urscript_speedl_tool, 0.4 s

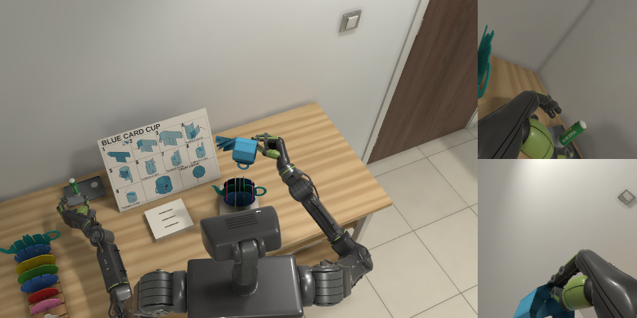R 94 1267 1075, -94 -7 32, 32 -35 88, 0, tips 15 40 124, 24 49 125, 6 51 125, -10 43 56, -22 42 51. L -554 1557 1021, -15 21 97, 99 0 16, 57, tips 15 -10 124, 24 -83 125, 6 -83 125, -10 -40 67, -22 -39 60. Base. Camera 1643, 3 79 62, 100 -3 0

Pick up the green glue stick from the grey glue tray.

speedl(in_tool([0.000, 0.000, 0.000, 0.00, 0.00, 0.00]), a=5) # right
rq_move(255) # right
set_thumb([0.000, 0.000, 0.000]) # right
set_index([0.000, 0.000, 0.000]) # right
set_middle([0.000, 0.000, 0.000]) # right
set_ring([0.000, 0.000, 0.000]) # right
set_little([0.000, 0.000, 0.000]) # right
speedl(in_tool([-0.012, -0.016, 0.049, 0.00, 0.00, 0.00]), a=5) # left
rq_move(132) # left
set_thumb([0.000, -0.015, 0.000]) # left
set_index([0.000, 0.013, 0.000]) # left
set_middle([0.000, 0.011, 0.000]) # left
set_ring([0.000, 0.000, 0.000]) # left
set_little([0.000, 0.000, 0.000]) # left
set_base([0.000, 0.000, 0.000])
